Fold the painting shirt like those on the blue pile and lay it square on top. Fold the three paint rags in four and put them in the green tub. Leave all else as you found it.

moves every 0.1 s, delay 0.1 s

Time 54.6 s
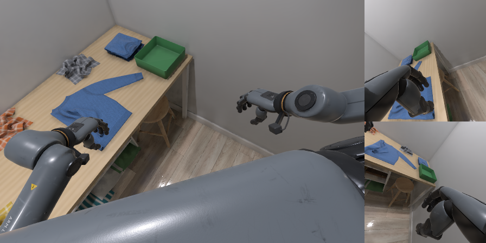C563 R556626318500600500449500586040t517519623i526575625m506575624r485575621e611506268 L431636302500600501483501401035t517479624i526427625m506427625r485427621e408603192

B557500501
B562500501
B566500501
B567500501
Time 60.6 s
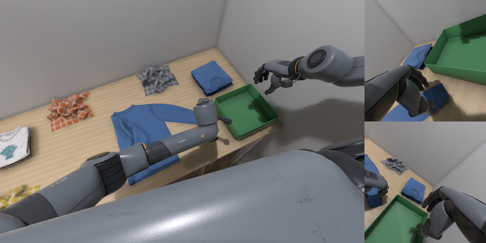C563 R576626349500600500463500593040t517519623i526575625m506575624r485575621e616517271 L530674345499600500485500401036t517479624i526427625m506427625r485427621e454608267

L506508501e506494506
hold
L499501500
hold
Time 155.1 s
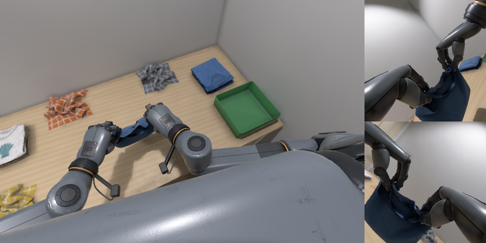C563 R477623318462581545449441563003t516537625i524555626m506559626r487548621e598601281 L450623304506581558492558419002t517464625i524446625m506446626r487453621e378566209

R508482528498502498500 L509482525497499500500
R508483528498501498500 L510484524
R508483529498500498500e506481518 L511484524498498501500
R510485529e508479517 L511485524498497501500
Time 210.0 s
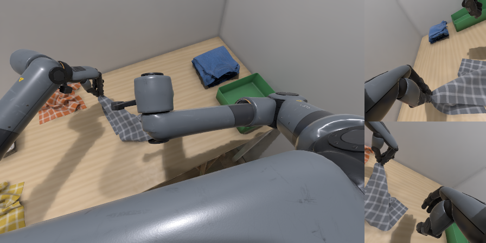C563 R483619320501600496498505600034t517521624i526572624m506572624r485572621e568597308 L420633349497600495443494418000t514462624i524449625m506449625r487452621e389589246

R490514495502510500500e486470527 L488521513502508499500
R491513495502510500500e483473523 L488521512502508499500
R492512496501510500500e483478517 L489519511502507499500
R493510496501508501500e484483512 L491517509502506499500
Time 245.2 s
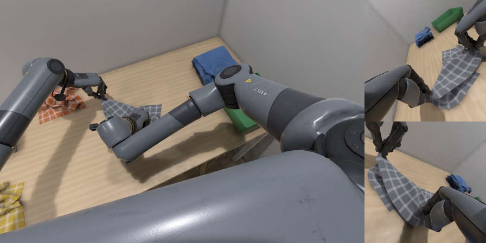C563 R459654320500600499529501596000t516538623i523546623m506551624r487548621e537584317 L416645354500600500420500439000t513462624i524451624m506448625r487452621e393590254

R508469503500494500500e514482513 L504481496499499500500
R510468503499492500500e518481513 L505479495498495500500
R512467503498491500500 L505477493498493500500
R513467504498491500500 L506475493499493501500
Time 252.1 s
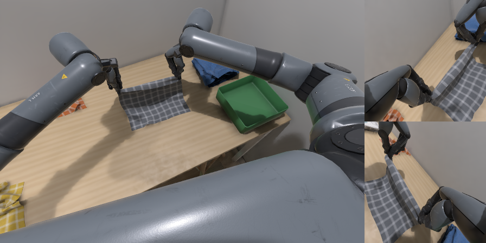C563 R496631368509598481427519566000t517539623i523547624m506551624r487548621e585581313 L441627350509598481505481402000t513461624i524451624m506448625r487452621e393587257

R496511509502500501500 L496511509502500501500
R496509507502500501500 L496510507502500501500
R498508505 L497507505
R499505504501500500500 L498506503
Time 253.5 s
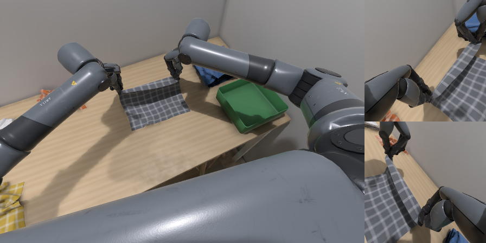C563 R494636371506599487427514567000t517539623i523547624m506551624r487548621e583584312 L440632353506599487505486401000t513461624i524451624m506448625r487452621e394589256

R504506490506500503500 L505506489506500502500e496504487
R504508488506500504500 L505508487506500503500e496504485
R505508488507499504500 L506509486507499504500
R505508488507499503500 L506509486507499503500
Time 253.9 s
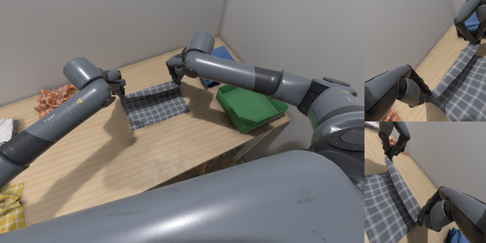C563 R496639367501600497426503568000t517539623i523547624m506551624r487548621e590587305 L442636348501600497506497400000t513461624i524451624m506448625r487452621e393592249

R505510486506500503500 L506510485506500503500
R505511486506500503500 L506512485506500503500
R506512486506500503500 L507514484506500503500
R506513485506500502500 L507514483506500502500
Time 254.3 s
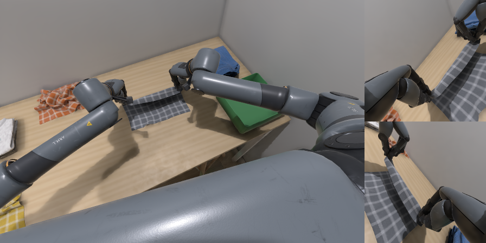C563 R499644362497600506427493568000t517539623i523547624m506551624r487548621e596591297 L445641342497600507507507400000t513461624i524451624m506448625r487452621e393596241

R506514484506500502500 L507515483506500502500
R506515484506499503500 L506516484506500503500
R504515486506499503500 L506517485506500503500
R504516488506500502500 L505518486506500503500
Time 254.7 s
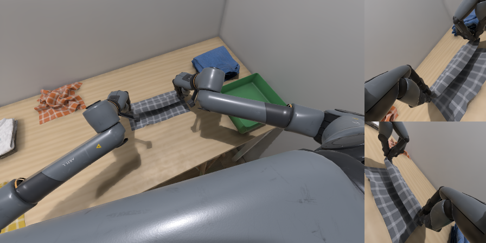C563 R501649356493599516427484566000t517539623i523547624m506551624r487548621e599596288 L447647335493599516506516401000t513461624i524451624m506448625r487452621e395600233

R504517490506500502500 L504519488506500503500
R503517492506500503500e501511481 L504519490506500502500e505507486
R501516494e499509486 L503518493504500501500
R501515497502500501500 L502517496502500501500
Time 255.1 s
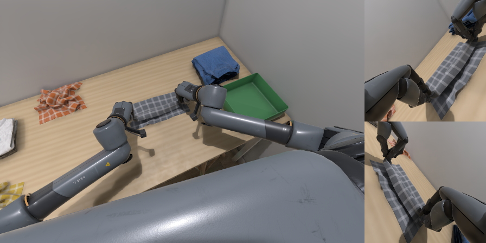C563 R502655353490597523428477565000t517539623i523547624m506552624r487548621e600600281 L449654332490597523505523403000t513461624i524451624m506448625r487452621e397603228

R500512499 L501514499
R500509500 L500510500
L500505500
hold
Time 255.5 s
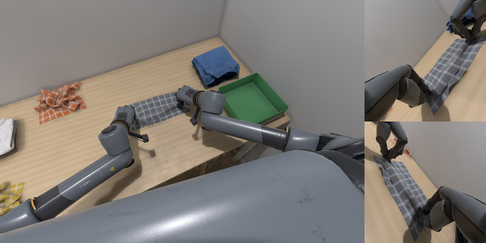C563 R502660353489596524428476565000t517539623i523547624m506552624r487548621e598603278 L449660331489597524505524403000t513461624i524451624m506448625r487452621e399605226

hold
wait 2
R501499498 L500499498501501500500
R502498496500499500500 L500498496
R503498495 L500498495
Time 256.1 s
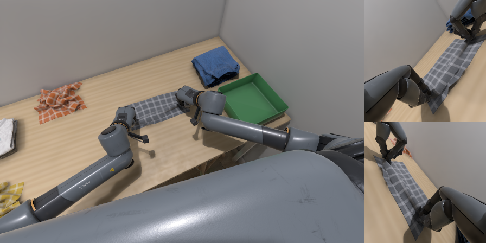C563 R502660352489596524428476565000t517539623i523547624m506552624r487548621e599602277 L449659330490596525505525403000t513461624i524451624m506448625r487452621e399605225

R503499495 L501499495
R503501496 L501501495
R503502496 L501502496
hold
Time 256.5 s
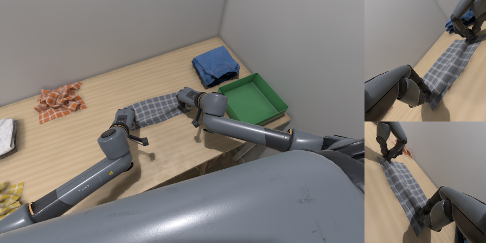C563 R504660350489596524427476564000t517539623i523547624m506552624r487548621e600602276 L449660328490596525505525403000t513461624i524451624m506448625r487452621e399605224

L500500499
hold
hold
R501500499499500499500t503524490 L500500498498500499500t507470487
R503500497498500498500t502514495i500497498m500499498r499506501 L501500497t505480492i499506497m500502497r499494501
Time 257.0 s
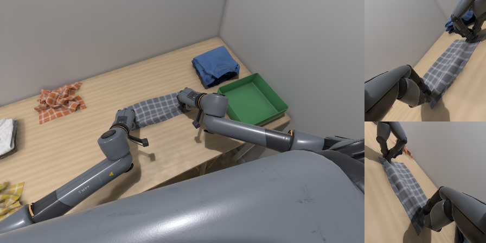C563 R504660350489597524427476564000t517539623i523547624m506552624r487548621e600602276 L449660328490596524505525403000t513461624i524451624m506448625r487452621e399604224

R503499497498501498500t501495500i501514502m500510500r499516501 L500499497498500499500t504502499i501489501m500490500r499485501
R503499498498501499500t500483501i502521501m500515500r498524500 L500499496497500499500t503517500i502479501m500485500r498477500
R503498498497500499500t500478502i502522501m500519500r498520500 L500499497497500499500t504520500i502479500m500480500r498483499
R503498498497500499500t500482501i501515500m500515500r499510499 L500499498498500499500t501518500m500486500r499492499
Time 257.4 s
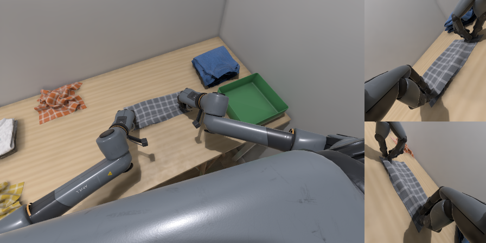C563 R505660349491597521427480566015t517531623i525562625m506563624r486566622e602600277 L450659326492598520505521402014t516468624i525439625m506437625r486435622e398604224

R502499498498500499500t500493500i501508500m500508500r500504499 L500498498498500499500t500508499i501492499r500495499
R501499498498500499500m500502500 L500498498498500499500t500502500
R501497498498500499500t500501500i500501500 L500498498497500499500
R501497499498500499500m500499500 L500498499
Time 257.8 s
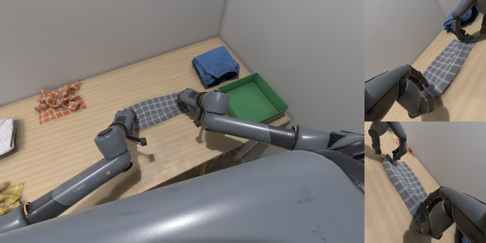C563 R506659348493598517427483566037t517520624i526573625m506574624r485573621e602598279 L450659325493598517505518402037t517480623i526427624m506427625r485428621e397603224

L500498499t500499500
L500499499499500500500
hold
L500500500
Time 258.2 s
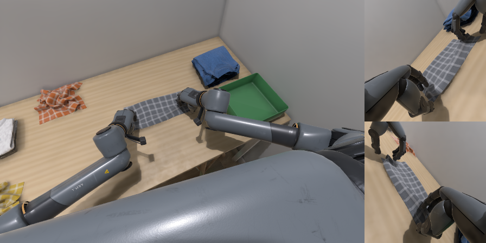C563 R506659347494599516427485566036t517520624i526573625m506573624r485573621e603598279 L450658325493599515505516401036t517480624i526427624m506426625r485427621e397603224

R500499500 L500499500
R500495500499502501500 L500495501500502499500
R500490500498504501500 L499490501500504498500
R501485499496505502500 L498485501499506497500
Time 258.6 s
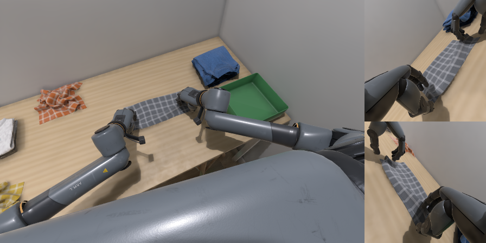C563 R506657347493599515429485569036t517520624i526573625m506573624r485573621e603598279 L450656325495599515503516401036t517479624i526427624m506426625r485427621e395601224

R500480499496507503500 L498482502499508496500e483482504
R500481498496509502500 L498482503499510497500
R500484498497510501500 L498484504498511498500
R499485498498510500500 L498485505498512500500
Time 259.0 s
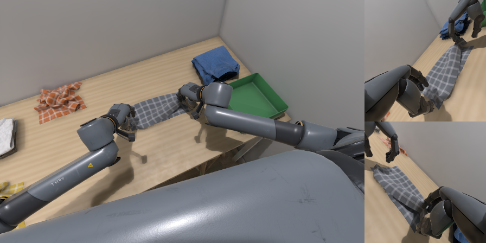C563 R506649346491599510438487578036t517520624i526573625m506573624r485573621e604597279 L449649326501599513489514402036t517479624i526427624m506426625r485427621e388593227

R499486497498510499500 L498486506498512501500
R499487496498510499500 L498486507498512501500
R499488495498511498500 L498487508498512500500
R499488494499511499500 L497488508498513500500
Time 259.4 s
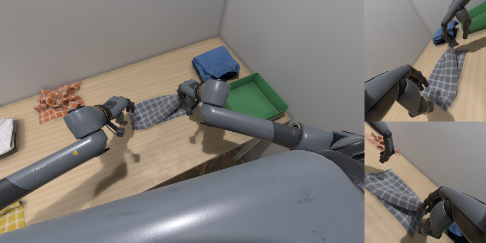C563 R506644345494599508449490585036t517520624i526573625m506573624r485573621e602599278 L448643329502599511474511404036t517479624i526427624m506426625r485427621e384586231

R499489494499510499500e493505500 L497489509498513500500
R499490494498510499500e492505502 L497490510498512501500
R499492494498511499500 L498492512498512501500
R499493493498511499500 L497493513498512501500
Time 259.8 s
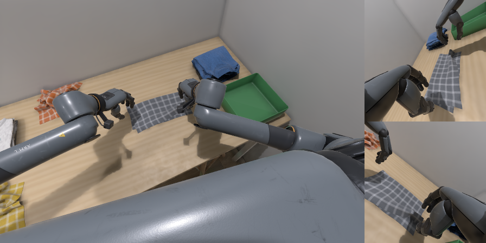C563 R506639342496600506463493593036t517520624i526573625m506573624r485573621e599602278 L447639333503600508456508411036t517479624i526427624m506426625r485427621e381577237

R499494492498510498500 L497493513498512500500
R499495492499509498500 L497495512498511500500
R499497492499509499500 L497497512498510501500
R500498494499507500500 L498498510499508501500
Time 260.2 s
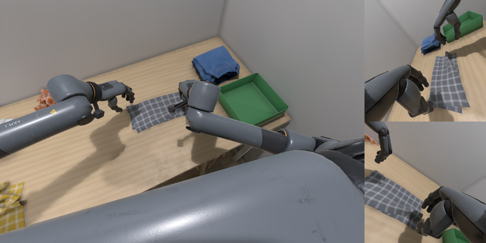C563 R506637339499600504480496598036t517520624i526573625m506573624r485573621e593607277 L446637339502600504439504421036t517479624i526427624m506426625r485427621e380568247

R500499496499504500500 L499498507499506500500
R500500497499502499500 L499499503
hold
L500500500
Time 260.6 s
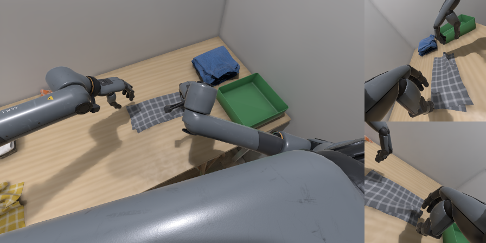C563 R506637337500600503484497599036t517520624i526573625m506573624r485573621e591608276 L445637340503600503435504424036t517479624i526427624m506426625r485427621e380566249

hold
Rt500498500i500502500m500502500r500502500
R498500500500502500500 L501500503500502500500
R496500499500505500500 L501500507500505500500
R494500498500507500500 L501500511500508500500
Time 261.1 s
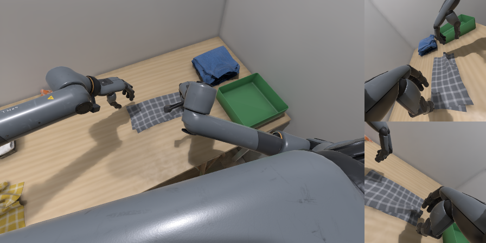C563 R506637337500600503485497599039t517519624i526574625m506574624r485575621e591609276 L446637341503600503434504425036t517479624i526427624m506426625r485427621e380566250

R492501497500509500500 L501501513500510501500
R490501497500511501500 L503501515500512501500
R489501497500512501500 L505501516500513500500
R489502497499512500500e479507504 L507501516500513500500
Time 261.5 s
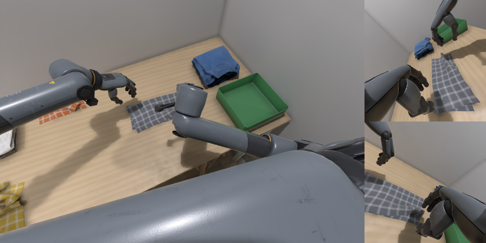C563 R503637336500600503498497600040t517519624i526575625m506575624r485575621e584612276 L446637346502600502424503435036t517479624i526427624m506426625r485427621e383565257

R489502496499512500500e479507505 L508502515500513501500
R489502497500512500500 L508503514500514501500e514502522
R489503497500512500500 L509503513500514500500
R488504497500512500500 L510503511500514500500
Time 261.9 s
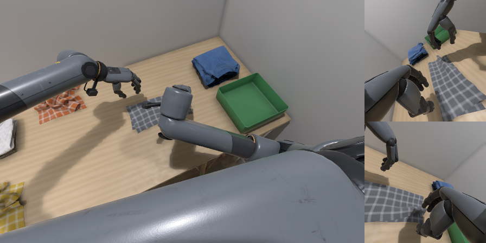C563 R498638335500600502516499599040t517519624i526575625m506575624r485575621e575615278 L450638353502600501413502452036t517479624i526427624m506426625r485427621e388566266

R488504497499513500500 L512504509500514501500
R488504497499513500500 L513503509500513501500
R489505497500512500500 L514505508500513500500
R488508498500513500500 L515508506500513500500
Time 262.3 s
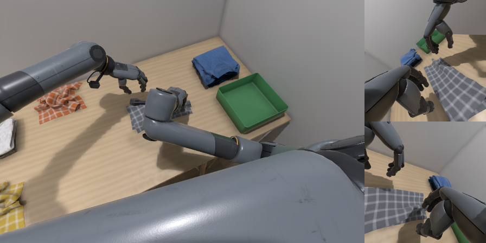C563 R493640334500600500535500594040t517519624i526575625m506575624r485575621e564618277 L455640357502600501404502471036t517479624i526427624m506426625r485427621e396569274

R487511500500514500500 L516511506500512501500
R486515502500514501500 L517515506500512501500
R487519503500513501500 L518519505500512501500
R487520503500513500500 L518520504500511501500
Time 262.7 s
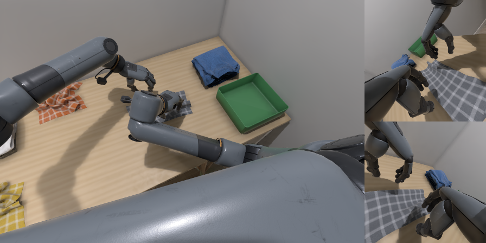C563 R487644333500600500553500585040t517519624i526575625m506575624r485575621e554619276 L461644360501600500401501489036t517479624i526427624m506426625r485427621e406573281

R488519503500511500500 L516519503500509501500
R491515503500509501500 L513516502500507500500
R494510502500506501500 L509511501501505500500
R497505500500503500500 L505505501501503500500
